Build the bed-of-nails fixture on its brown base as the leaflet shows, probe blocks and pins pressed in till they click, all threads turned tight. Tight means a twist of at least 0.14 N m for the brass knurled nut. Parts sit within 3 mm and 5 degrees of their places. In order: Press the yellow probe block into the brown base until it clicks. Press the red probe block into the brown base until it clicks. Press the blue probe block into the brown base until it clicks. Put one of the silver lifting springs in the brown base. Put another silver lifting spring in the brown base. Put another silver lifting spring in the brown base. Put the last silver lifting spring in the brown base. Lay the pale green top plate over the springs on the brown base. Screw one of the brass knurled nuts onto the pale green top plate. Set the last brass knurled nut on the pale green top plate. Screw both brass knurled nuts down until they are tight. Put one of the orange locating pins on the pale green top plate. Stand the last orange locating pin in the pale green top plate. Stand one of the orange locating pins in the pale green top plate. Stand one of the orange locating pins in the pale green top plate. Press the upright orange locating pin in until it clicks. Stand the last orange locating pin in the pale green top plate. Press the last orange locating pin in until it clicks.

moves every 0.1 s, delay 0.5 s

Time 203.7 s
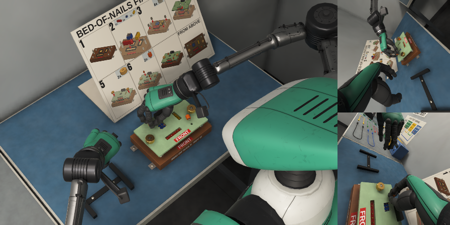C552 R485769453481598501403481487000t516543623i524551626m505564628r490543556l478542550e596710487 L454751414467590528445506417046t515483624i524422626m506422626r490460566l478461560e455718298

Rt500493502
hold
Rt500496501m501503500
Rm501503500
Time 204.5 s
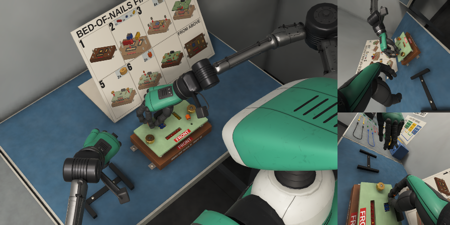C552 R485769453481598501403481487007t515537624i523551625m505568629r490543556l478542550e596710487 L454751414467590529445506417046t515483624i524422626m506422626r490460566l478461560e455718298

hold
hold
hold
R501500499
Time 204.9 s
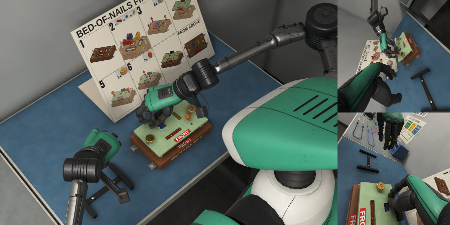C552 R485769453481598501403481487008t515537624i523551626m506569629r490543556l478542550e596710487 L454751414467590528445506417046t515483624i524422626m506422626r490460566l478461560e455718298

hold
R501500498
hold
R501499498m500501499
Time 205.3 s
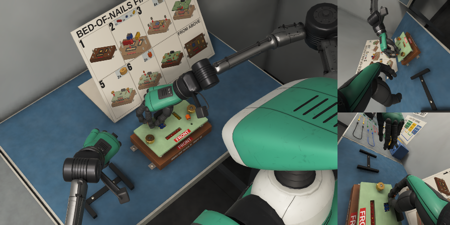C552 R485769453481598501403481487008t515537624i523551626m505568629r490543556l478542550e596710487 L454751414467590528445506417046t515483624i524422626m506422626r490460566l478461560e455718298

R501499498m500503499
Rm499503499
hold
Rm499503499
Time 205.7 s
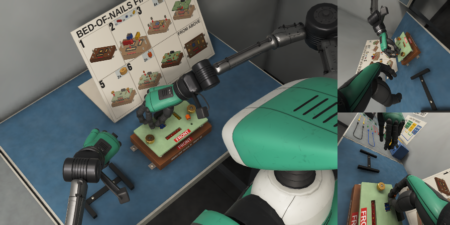C552 R485769453481598501403482487008t515537624i523551626m505568629r490543556l478542550e596711487 L454751414467590528445506417046t515483624i524422626m506422626r490460566l478461560e455718298

hold
Rm500501499
Rm500499499
hold
Rm500499499
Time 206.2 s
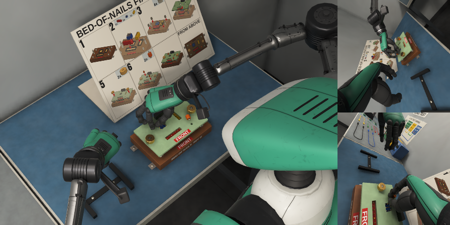C552 R486769452481598501403481487010t515536624i523551626m504572627r490543556l478542550e596711487 L454751414467590528445506417046t515483624i524422626m506422626r490460566l478461560e455718298

hold
R501500498
R502500496
R502498497
R501495498
R500491499
R500488500
R500487500
R500488500
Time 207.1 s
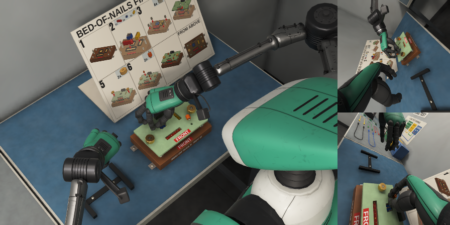C552 R486769451481598501403481487010t515536625i523551626m504571625r490543556l478542550e596711487 L454751414467590528445506417046t515483624i524422626m506422626r490460566l478461560e455718298

R500492500
hold
hold
hold
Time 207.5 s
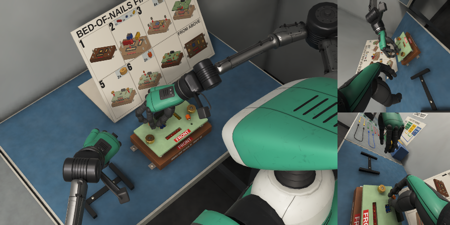C552 R486765451481598501403481487010t515536625i523551626m504571625r490543556l478542550e597709487 L454751414467590528445506417046t515483624i524422626m506422626r490460566l478461560e455718298

hold
R499500501500500498500t500501500i500505500m502495500r500497511l501497509
R497500502500500496500
R496499503499500495500m502495500
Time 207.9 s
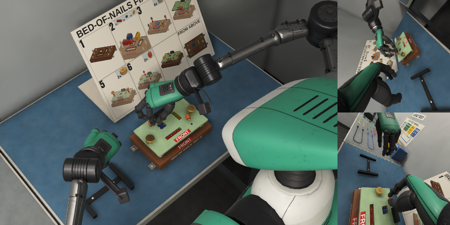C552 R486762451481598501403482487010t515536625i523551626m504571625r490543556l478542550e597708486 L454751414467590528445506417046t515483624i524422626m506422626r490460566l478461560e455718298

R496499503499500495500m500495500r500500502
R496500503499500495500m500495500
R496500503499500495500m500495500
R497499502499500496500m500495500
Rm500495500
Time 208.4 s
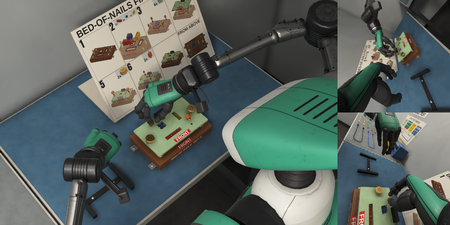C552 R485762452486599501402486488009t515537625i523555625m506566625r490540566l479539559e594707486 L454751414467590528445506417046t515483624i524422626m506422626r490460566l478461560e455718298

R499500501500500499500m500496500
R500500501
hold
hold
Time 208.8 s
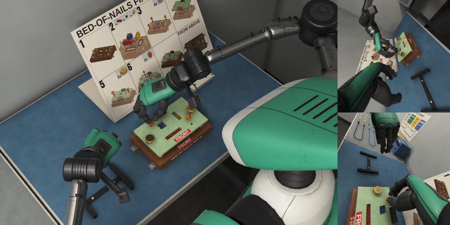C552 R484762453493600499401493488006t515537625i523556626m506560625r490540566l479539559e591706486 L454751414467590528445506417046t515483624i524422626m506422626r490460566l478461560e455718298

hold
hold
hold
Rt500505500i500495500m500495500
hold
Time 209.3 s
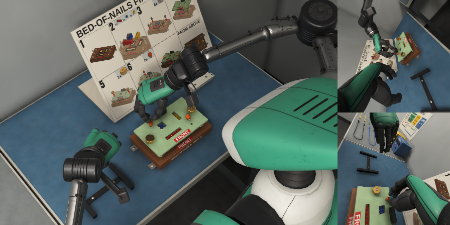C552 R484762454494600499401494488004t515537625i523556626m506556625r490540566l479539559e590706486 L454751414467590528445506417046t515483624i524422626m506422626r490460566l478461560e455718298

Rm500498500
Rt500508497i499495498m500496498r500500499
Rt501516494i498492497m499492496r500500497l500500498
Rt502517493i498491496m499492496l501500497
Rt501507498i499496499m500497499r500500497
Rt500497500i499505501m499502499
Ri499505501
Ri499505501
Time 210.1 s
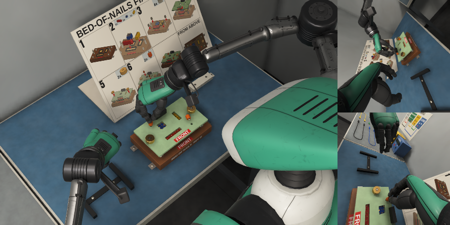C552 R484762454494600499401494488000t515543624i524551625m506551625r490540566l479539559e590706486 L454751414467590528445506417046t515483624i524422626m506422626r490460566l478461560e455718298

Ri498502500m499500500
Ri498500499
Ri499499499
hold
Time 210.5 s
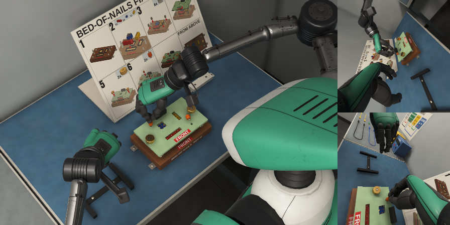C552 R484762454494600499401494488000t515542624i523554626m505552624r490540562l479539556e590706486 L454751414467590528445506417046t515483624i524422626m506422626r490460566l478461560e455718298

Ri500499500
hold
hold
R501500499
R501501498
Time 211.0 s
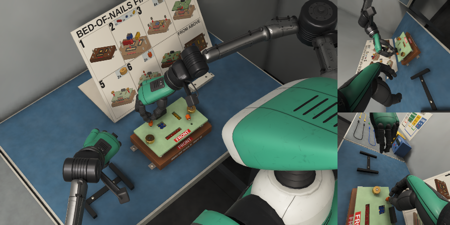C552 R484762454494600499401494488000t515541624i521554626m504552624r490540562l479539556e590706486 L454751414467590528445506417046t515483624i524422626m506422626r490460566l478461560e455718298

R501503499e501498500
R501504500e501498500
R500503500
R500504500
R500504500
R500504500
hold
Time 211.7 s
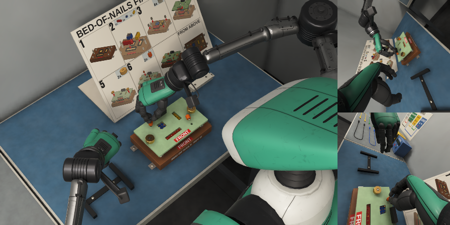C552 R484763453494600499401494488000t515541624i521554626m504552624r490540562l479539556e590706486 L454751414467590528445506417046t515483624i524422626m506422626r490460566l478461560e455718298

hold
Rm500500499
hold
hold
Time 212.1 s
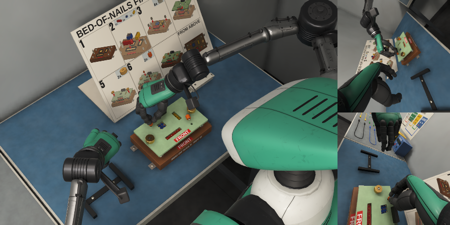C552 R484765453494600499401494488000t515541624i521554626m504552624r490540562l479539556e590706486 L454751414467590528445506417046t515483624i524422626m506422626r490460566l478461560e455718298

R501502499m500500501
R501503499
R500504500
R500505500t500501500m500502501
R500505500t501502500m500504502
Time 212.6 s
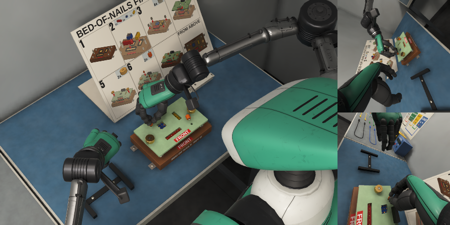C552 R484765453494600499401494488000t515541624i521554626m504552623r490540562l479539556e590706486 L454751414467590528445506417046t515483624i524422626m506422626r490460566l478461560e455718298

R500506500t501503500i500501500m500506503
Rt501503499m500508503
Ri500501499m499509504
Rm499510504
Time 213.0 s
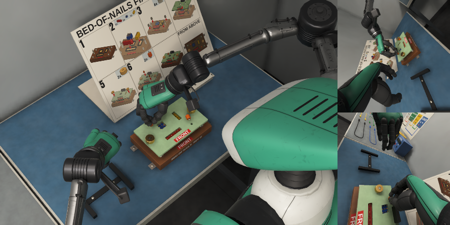C552 R484766453493600500401493488000t515540624i521554625m504550623r490540562l479539556e590707486 L454751414467590529445506417046t515483624i524422626m506422626r490460566l478461560e455718298

hold
Rt500498500i500499500m500499501
Rt500496501m500496501
Rt499494502i499493500m501492501
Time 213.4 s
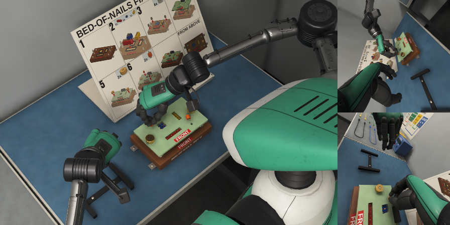C552 R484766453493600500401493488000t515542624i521555625m504552623r490540562l479539556e590707486 L455751414467590529445506417046t515483624i524422626m506422626r490460566l478461560e455718298

Ri500496500m501491500
R503506499i500499500
R503506499t500503499i501505500m500501500
R503504499t500509498i501509501m499510502
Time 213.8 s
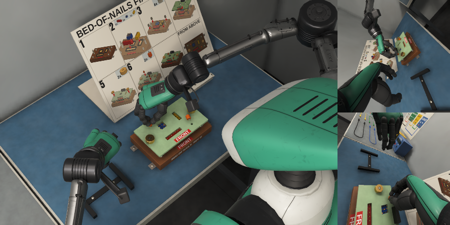C552 R483766453493600500401493488000t515541623i521555625m504554624r490540562l479539556e590707486 L454751414467590528445506417046t515483624i524422626m506422626r490460566l478461560e455718298

R503504499t500513496i500510501m499510500
R503504499t501515495i500511502m499510500
hold
hold
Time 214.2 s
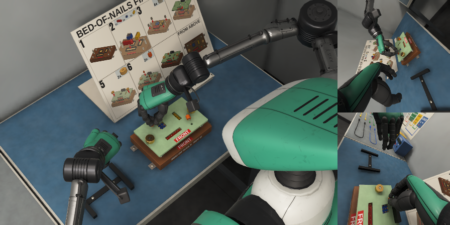C552 R484767453493600500401493488000t516536625i521551624m505544622r490540562l479539556e590707486 L455751414467590529445506417046t515483624i524422626m506422626r490460566l478461560e455718298

hold
hold
Rt497488503i500490499m501496502
Rt495479505m501490500
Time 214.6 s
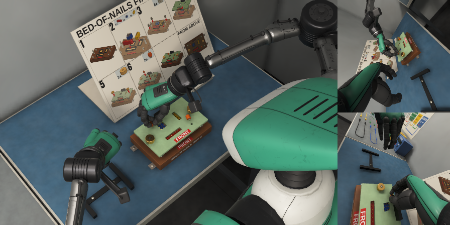C552 R486767453493600499401493488000t516548622i521564626m504553620r490540562l479539556e591707486 L455751414467590529445506417046t515483624i524422626m506422626r490460566l478461560e455718298

Rt494472505i499489498m501490499
Rt494476503i499489497m500494501
Rt499500500i499491497m499505505
Rt502514498i499494498m497517509
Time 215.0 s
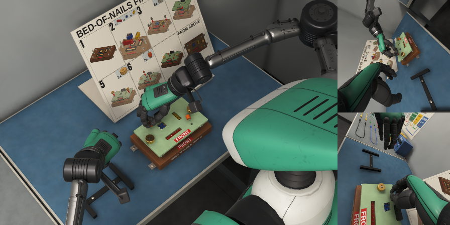C552 R486767452493600499401493488000t517549621i521563627m504552620r490540562l479539556e591707486 L454751414467590529445506417046t515483624i524422626m506422626r490460566l478461560e455718298

Rt504518497i499498499m496516507
Ri500501500m497515506
Rt502509498i501503500m498514505
R498502500t502511498i501504501m501515506
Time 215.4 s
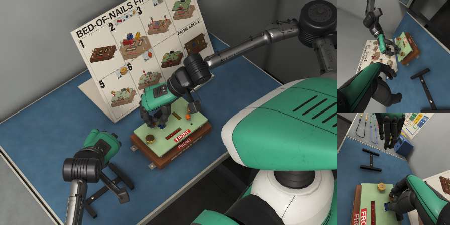C552 R485768453494600499401494488008t511523626i521551624m505540620r490540562l479539556e591708486 L454751414467590528445506417046t515483624i524422626m506422626r490460566l478461560e455718298

R497502500t503512498i501503501m502516506
R497502500t503510498m503517507
R497502499t502507498i500497499m504519507
R497502499t500501498i499494498m501515506
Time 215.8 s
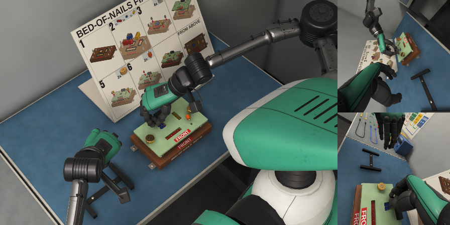C552 R486767453493600499401493488000t514539624i521554625m504547621r490540562l479539556e591707486 L455751414467590529445506417046t515483624i524422626m506422626r490460566l478461560e455718298

R498503499t498496500m498506504
Rt498495501m496488499
Rt499496501m498486496
Rm500484493
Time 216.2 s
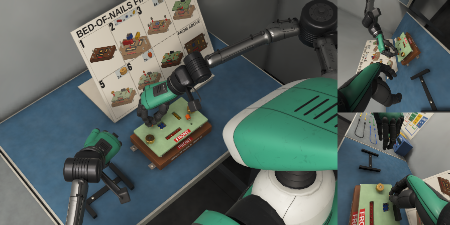C552 R485766453493600500401493488000t517548623i522558626m506558625r490540562l479539556e591707486 L455751414467590529445506417046t515483624i524422626m506422626r490460566l478461560e455718298

Rm501484491
Rm502483490
Rm501491494
Rm501503502
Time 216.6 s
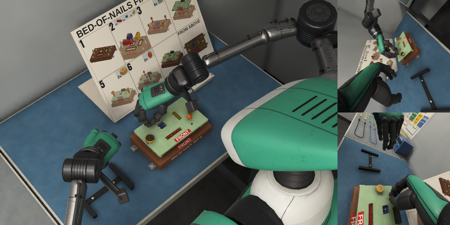C552 R484767453494600499401494488000t515542623i521554625m503559628r490540562l479539556e590707486 L454751414467590528445506417046t515483624i524422626m506422626r490460566l478461560e454718298

Rt499501500m500507504
Rm500507504
R500500500m500505502
hold
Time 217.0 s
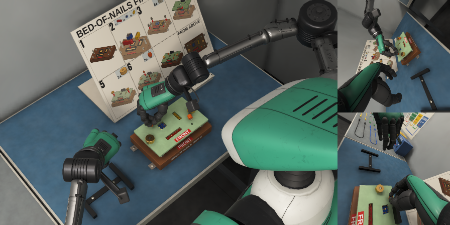C552 R484767453494600499401494488000t515540624i521554625m504544619r490540562l479539556e590707486 L454751414467590529445506417046t515483624i524422626m506422626r490460566l478461560e455718298

R499499500
R499499499
R499498499
R500498499i500498499
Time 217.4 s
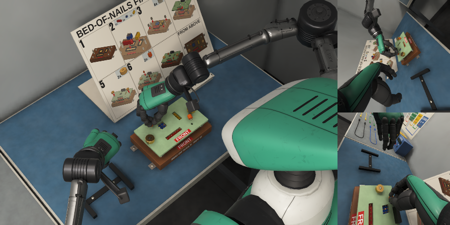C552 R484767453494600499401494488000t515541624i521554625m504551623r490540562l479539556e590707486 L454751414467590529445506417046t515483624i524422626m506422626r490460566l478461560e455718298

R500497499
R500497499
R500496499i500499500
R500494499
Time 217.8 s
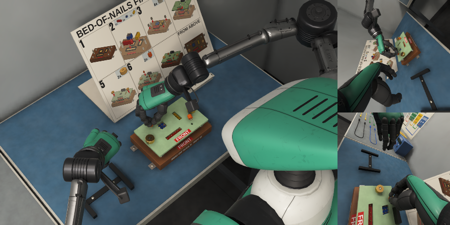C552 R484766452494600499401494488000t515541624i521553625m504552623r490540562l479539556e589707486 L454751414467590528445506417046t515483624i524422626m506422626r490460566l478461560e455718298

R500492500
R500491500
R500493500
hold
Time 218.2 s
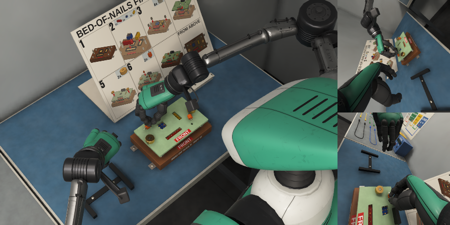C552 R484765452494600499401494488000t514541624i521553624m504552623r490540562l479539556e589707486 L454751414467590528445506417046t515483624i524422626m506422626r490460566l478461560e455718298

hold
hold
hold
R500499500 L500499500
